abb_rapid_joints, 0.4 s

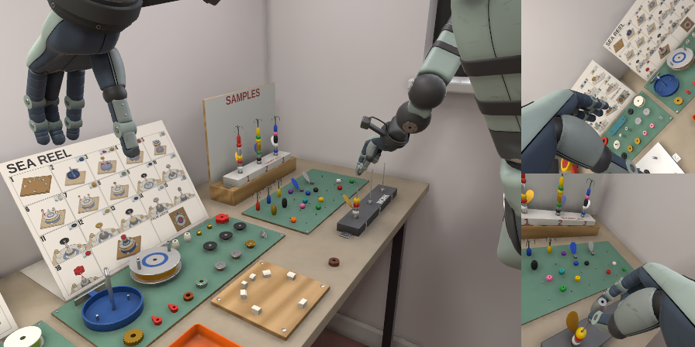R joints 142 16 42 136 69 14 84, 458 -195 942, 37 22 -90, 51 -86 0, 4, tips 13 27 104, 14 50 106, 5 38 55, -8 36 48. L joints 162 16 -65 67 -70 -44 6, 435 504 1198, -1 0 -100, -100 0 1, 81, tips 13 10 103, 18 -89 104, 3 -89 105, -11 -90 102. Torso joints 668. Base. Camera 107 697 1294, 56 -75 -36, -81 -59 -3
T_ROB_R: MoveAbsJ [142.0,16.2,42.3,136.4,68.5,14.0,83.7], vmax, fine, tool0;
T_ROB_R: g_MoveTo 4.1;
T_ROB_R: Set_thumb [13.0,27.1,104.3];
T_ROB_R: Set_index [13.9,49.8,105.9];
T_ROB_R: Set_middle [5.2,37.7,54.5];
T_ROB_R: Set_ring [-8.3,35.7,48.2];
T_ROB_L: MoveAbsJ [161.7,16.4,-64.6,67.3,-69.7,-44.4,5.8], vmax, fine, tool0;
T_ROB_L: g_MoveTo 80.6;
T_ROB_L: Set_thumb [12.6,10.3,103.3];
T_ROB_L: Set_index [17.7,-89.0,104.3];
T_ROB_L: Set_middle [3.4,-89.5,105.3];
T_ROB_L: Set_ring [-10.5,-90.1,102.1];
Set_torso [667.7];
Set_base [0.0,0.0,0.0];

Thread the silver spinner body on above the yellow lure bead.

T_ROB_R: MoveAbsJ [141.8,14.6,40.4,136.4,66.6,14.9,84.6], vmax, fine, tool0;
T_ROB_R: g_MoveTo 0.0;
T_ROB_R: Set_thumb [14.4,35.8,101.7];
T_ROB_R: Set_index [14.2,41.5,102.7];
T_ROB_R: Set_ring [-8.3,35.7,48.1];
T_ROB_L: MoveAbsJ [161.8,16.3,-64.7,67.5,-69.7,-44.4,5.7], vmax, fine, tool0;
Set_base [0.2,0.1,0.0];
